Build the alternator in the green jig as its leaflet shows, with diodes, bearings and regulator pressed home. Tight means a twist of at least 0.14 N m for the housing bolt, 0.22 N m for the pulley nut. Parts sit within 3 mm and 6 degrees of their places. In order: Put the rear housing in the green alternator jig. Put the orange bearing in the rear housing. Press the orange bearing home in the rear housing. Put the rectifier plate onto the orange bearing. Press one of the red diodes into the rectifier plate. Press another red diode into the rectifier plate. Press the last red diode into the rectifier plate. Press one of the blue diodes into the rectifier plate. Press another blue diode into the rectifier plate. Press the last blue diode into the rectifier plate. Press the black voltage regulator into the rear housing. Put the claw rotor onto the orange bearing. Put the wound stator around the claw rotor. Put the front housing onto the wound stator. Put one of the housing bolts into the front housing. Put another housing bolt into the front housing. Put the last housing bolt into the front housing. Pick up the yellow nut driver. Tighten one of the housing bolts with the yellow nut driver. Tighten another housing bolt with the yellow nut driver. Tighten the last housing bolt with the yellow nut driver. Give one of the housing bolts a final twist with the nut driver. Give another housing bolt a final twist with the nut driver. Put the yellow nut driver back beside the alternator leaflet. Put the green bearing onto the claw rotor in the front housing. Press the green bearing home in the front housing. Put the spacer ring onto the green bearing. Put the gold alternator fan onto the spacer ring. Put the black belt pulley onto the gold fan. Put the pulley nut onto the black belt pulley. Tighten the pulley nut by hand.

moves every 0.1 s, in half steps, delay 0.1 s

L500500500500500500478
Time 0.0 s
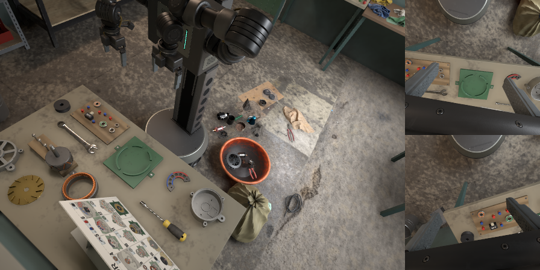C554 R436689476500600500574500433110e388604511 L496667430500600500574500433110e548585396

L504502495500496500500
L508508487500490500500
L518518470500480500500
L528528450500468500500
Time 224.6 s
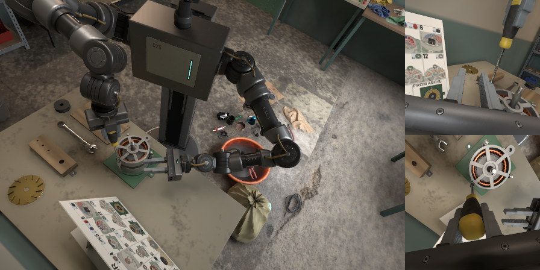C554 R458673361501600500580500560029e415590406 L484697348401500485485500599024e611672359

R500498500500376500500e514478512
R500498500500378500500
R500498503500378500500
R500500503500378500500e518478514
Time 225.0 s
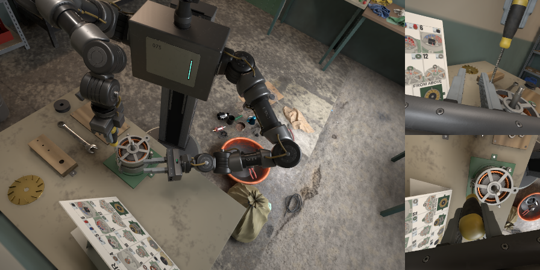C554 R458673361501600501504499600029e417586409 L484697348401500485485500599024e611672359

R500500500500376500500
R500498500498376501500
R500498500498376501500e521478515
R498500501500376500500
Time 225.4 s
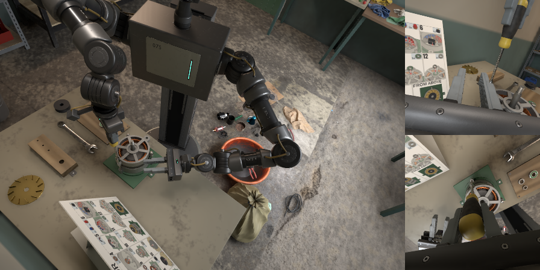C554 R458673361500600501425499566029e422581411 L484697348401500485485500599024e611672359

R498498501500376500500
R498498501500378500500e512490509
R500498500500376500500e507496502
R500500500500376500500e503498500
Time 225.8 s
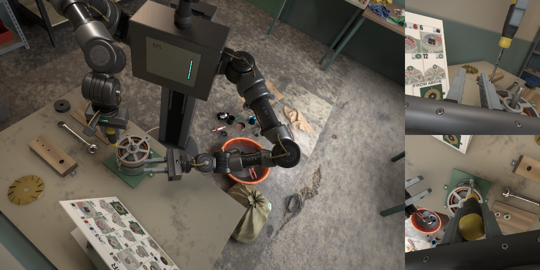C554 R458673362499600501401499484029e424579413 L484697348401500485485500599024e611672359

R500500500500376500500e499500498
R500500500500378500500
R500498500500376500500e497502500
R500498500500376500500
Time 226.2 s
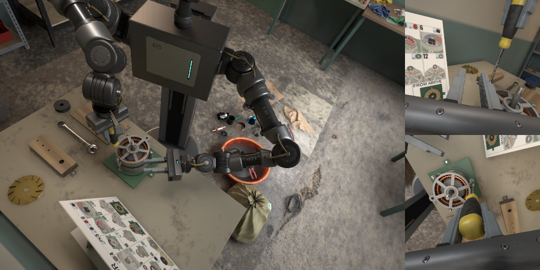C554 R458673361499600500450499413029e425579413 L484697348401500485485500599024e611672359

R500498500500376500500e497502500
R500498500501374502500
R500500500500376500500e497502500
R500500500500386500500
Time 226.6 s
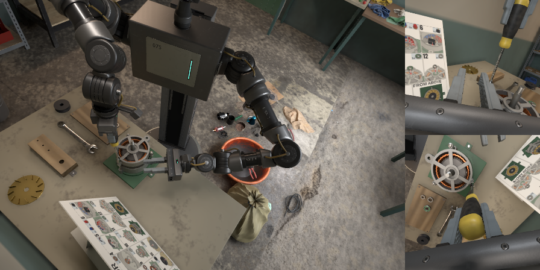C554 R458673361499600499536500407029e425579414 L484697348401500485485500599024e611672359

R498502501500426500500
R498502501
R500504500500494500500
R500506500
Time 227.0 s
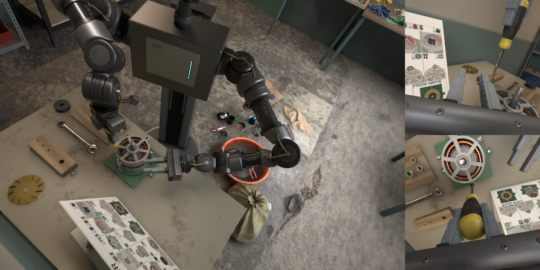C554 R458674361500600499572500431029e425578414 L484696348401500485485500599024e611672359

R500506500
R500506500
R500504500
hold
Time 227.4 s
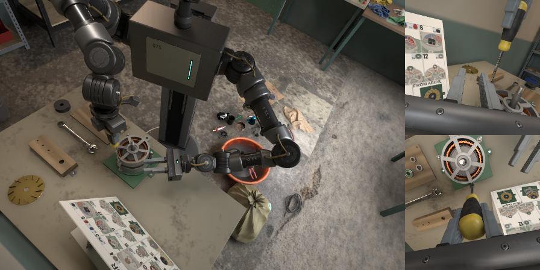C554 R458675361500600499573500431029e425579413 L484697348401500485485500599024e611672359

hold
R498500501500550500500
R498500501500598500500
R498500501500620500500
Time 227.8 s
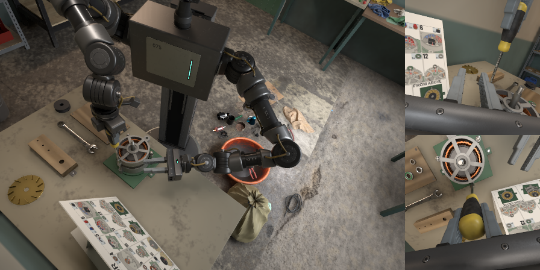C554 R458675361499600499555500416029e423581412 L484697348401500485485500599024e611672359

R498500501500622500500
R498500501500624500500
R498500501498624501500
R500500500498624501500
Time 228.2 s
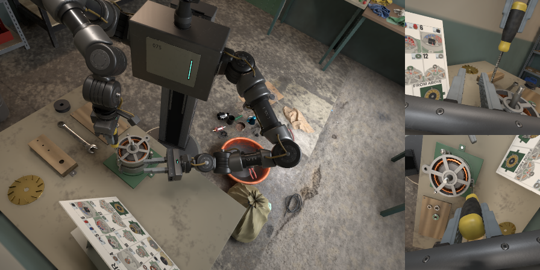C554 R458675362499600500460500408029e419585409 L484697348401500485485500599024e611672359

R500500500500624500500e489516488
R499500498500624500500
R500500500498622501500
R498500501498624501500
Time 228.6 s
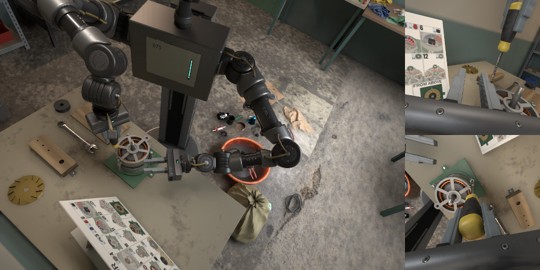C554 R458675362500600501408500462029e416589406 L484697348401500485485500599024e611672359

R498500501498624501500
R499500498498624501500e495510494
R499500498501624502500e503498500
R500500500500624503500
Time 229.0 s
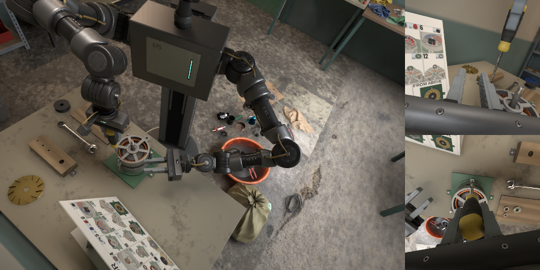C554 R458675362501600501412500547029e414592405 L484697348401500485485500599024e611672359

R500500500500624503500e503498500
R497500500500624503500
R497500500501624502500e504494505
R497500500501624502500
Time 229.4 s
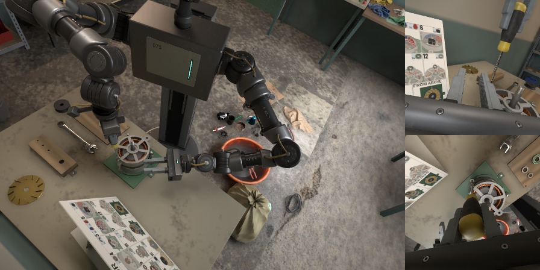C554 R458675361501600500481500598029e413593405 L484697348401500485485500599024e611672359

R498500501500622503500e502500499
R500500500500624503500e506496501
R498500501501624502500e504498499
R498500501501624502500e506494501
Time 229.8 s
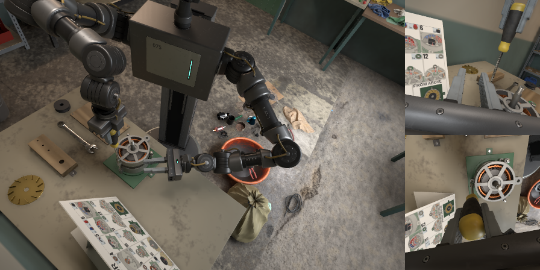C554 R458675361501600500564499577029e413593405 L484697348401500485485500599024e611672359

R498500501500616500500
R498500501501574502500e504500499
R498500501501530502500
hold
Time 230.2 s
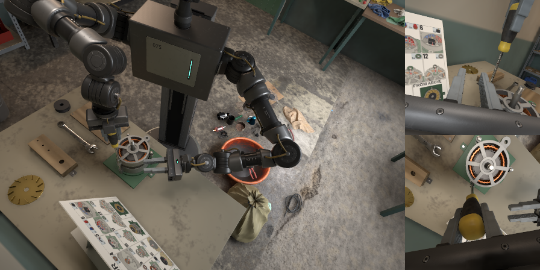C554 R458676361501600499598499521029e413593405 L484697348401500485485500599024e611672359

hold
hold
R498496501
R498490501
R498486501
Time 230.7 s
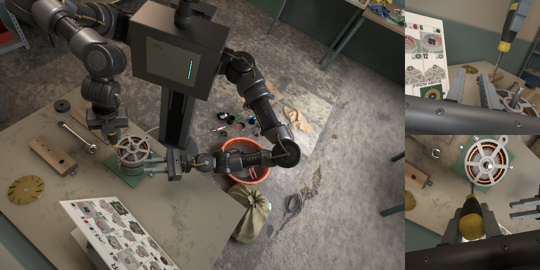C554 R458675361501600499598499521029e413592405 L484697348401500485485500599024e611672359

R498488501500492503500
R501492502498452501500
R503498500500406500500
R500500500502382499500e511480512
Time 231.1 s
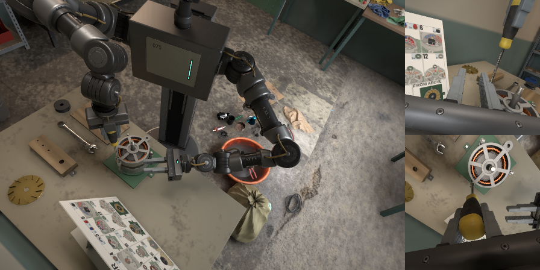C554 R458673361500600499586500552029e414590406 L484697348401500485485500599024e611672359

R500498500500378500500
R500498500500378500500
R501498502500376500500e517480513
R501498502500376500500
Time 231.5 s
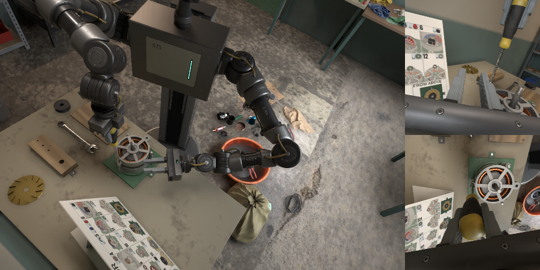C554 R458673361501600501515499599029e417586408 L484697348401500485485500599024e611672359

R498498501500376500500
R498500501500378500500e521478515
R500498500500378500500
R501498502500378500500
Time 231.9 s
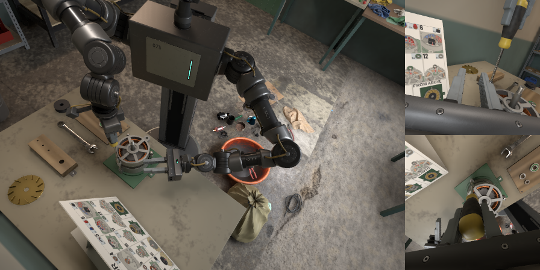C554 R458673362500600501425499566029e422582411 L484697348401500485485500599024e611672359

R500498500500376500500
R498500501500376500500e510490507
R498498501499376498500
R498500501500378500500e501498502
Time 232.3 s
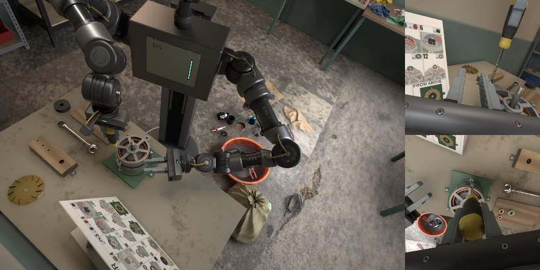C554 R458673362499600501401500484029e424579413 L484697348401500485485500599024e611672359

R500498500500376500500e499502498
R502500499500376500500
R499500498500376500500e497500500
R500498500500376500500
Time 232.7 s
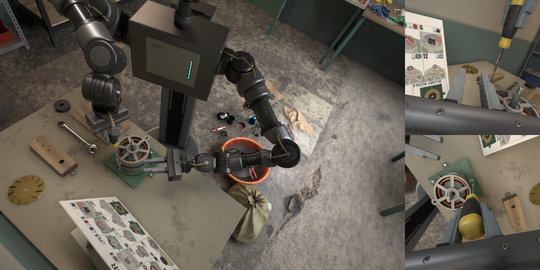C554 R458673361499600500441499420029e425579413 L484697348401500485485500599024e611672359

R498498501500376500500e496500501
R498500501500376500500
R500500500500376500500e494502499
R502498499500376500500
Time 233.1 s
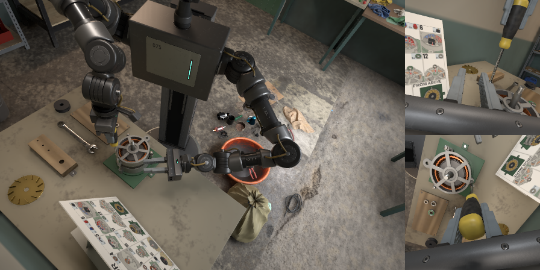C554 R458673361499600499525499403029e424579413 L484697348401500485485500599024e611672359

R500498500500384500500
R501500502501426502500
R501502502501472502500
R500504500500494500500
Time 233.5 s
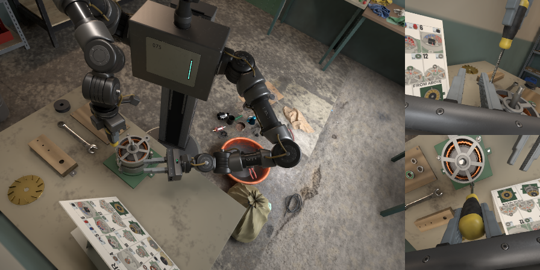C554 R458674361499600499572500431029e426578414 L484696348401500485485500599024e611672359

R497508500
R497508500
R498508501
hold
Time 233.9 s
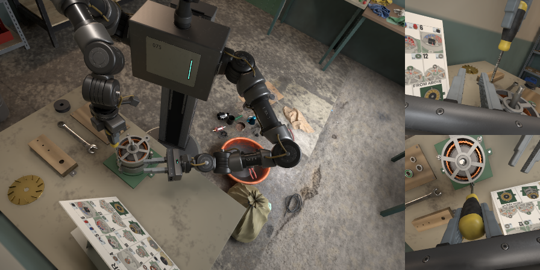C554 R458675361500600499573499431029e425578413 L484697348401500485485500599024e611672359

hold
hold
hold
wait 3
R498498501500548503500
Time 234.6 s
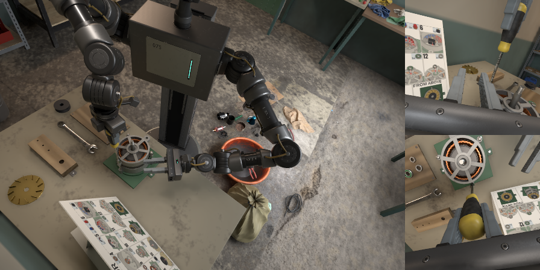C554 R458676361500600499572499431029e425579413 L484697348401500485485500599024e611672359

R498498501500598503500
R498498501501622502500
R497498500500624500500
R498500501498622501500
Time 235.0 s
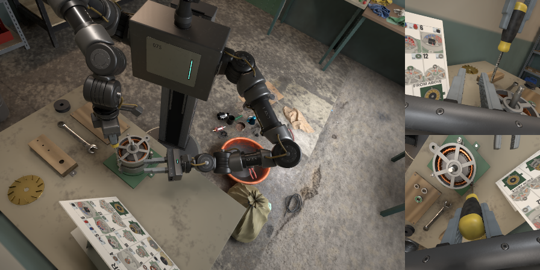C554 R458675361499600500514500401029e422582411 L484697348401500485485500599024e611672359

R498500501498624501500e485516489
R498500501498626501500
R498500501498624501500
R500500500500624503500
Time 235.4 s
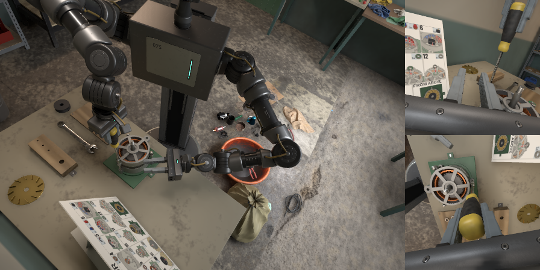C554 R458675362499600501432500426029e418586408 L484696348401500485485500599024e611672359

R499500498500622503500e490518490
R497500500500624503500
R497500500498622504500
R497500500498624504500e490516490
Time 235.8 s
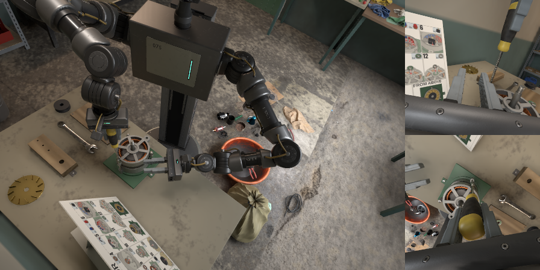C554 R458675362500600502400500505029e415591405 L484697348401500485485500599024e611672359

R497500500500624503500e495506496
R497500500500622503500e500500500
R498500501498624504500e503500500
R498500501499624506500e504496502
